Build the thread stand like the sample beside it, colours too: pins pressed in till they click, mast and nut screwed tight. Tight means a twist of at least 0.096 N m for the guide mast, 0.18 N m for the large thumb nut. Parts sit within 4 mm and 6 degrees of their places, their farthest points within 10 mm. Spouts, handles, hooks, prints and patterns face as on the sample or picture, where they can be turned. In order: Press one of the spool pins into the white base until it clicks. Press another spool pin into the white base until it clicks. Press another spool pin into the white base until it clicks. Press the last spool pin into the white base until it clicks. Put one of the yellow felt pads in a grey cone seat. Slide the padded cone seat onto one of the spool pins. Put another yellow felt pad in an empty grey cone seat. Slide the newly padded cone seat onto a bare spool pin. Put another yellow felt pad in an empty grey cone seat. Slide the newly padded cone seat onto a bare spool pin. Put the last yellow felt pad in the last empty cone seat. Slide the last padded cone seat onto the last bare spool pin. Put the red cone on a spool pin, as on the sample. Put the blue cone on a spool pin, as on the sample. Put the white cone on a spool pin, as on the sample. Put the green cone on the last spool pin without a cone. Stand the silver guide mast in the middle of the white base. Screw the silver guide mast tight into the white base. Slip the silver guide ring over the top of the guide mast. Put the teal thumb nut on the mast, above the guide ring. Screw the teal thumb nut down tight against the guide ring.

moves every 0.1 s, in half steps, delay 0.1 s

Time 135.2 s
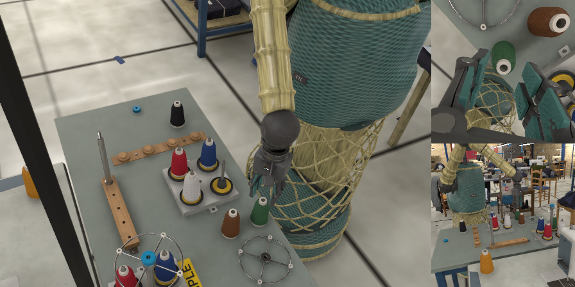C545 R547709416500600500414500551045e533576508

R498534501
R500538500
R500528500
R498514501
R500504500
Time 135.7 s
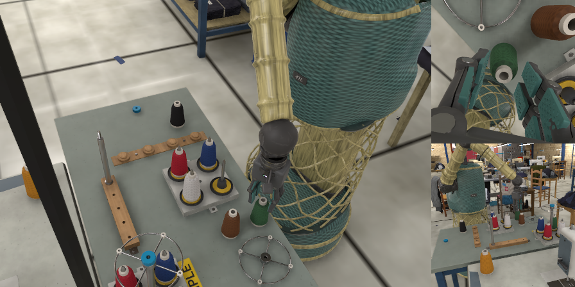C545 R547716416500600501413499550045e533580504

hold
R500500500500500500471
hold
hold
hold
